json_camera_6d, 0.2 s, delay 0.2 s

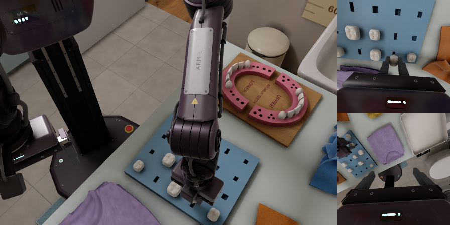R -220 107 536, 2 57 82, -87 41 -27, 110. L 64 208 778, 1 57 82, 83 46 -33, 23. Base. Camera 831, -1 -57 -82
{"right": {"position": [-0.220, 0.107, 0.536], "rotation": [0.490, 0.710, -0.505, -0.871, 0.412, -0.267], "gripper": 0.110}, "left": {"position": [0.064, 0.208, 0.778], "rotation": [0.564, -0.682, 0.466, 0.826, 0.457, -0.331], "gripper": 0.023}, "base": [0.000, 0.000, 0.000]}

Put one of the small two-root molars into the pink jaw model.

{"right": {"position": [-0.220, 0.106, 0.536], "rotation": [0.490, 0.710, -0.505, -0.871, 0.411, -0.267], "gripper": 0.110}, "left": {"position": [0.082, 0.151, 0.775], "rotation": [0.428, -0.746, 0.510, 0.904, 0.344, -0.255], "gripper": 0.000}, "base": [0.000, 0.000, 0.000]}
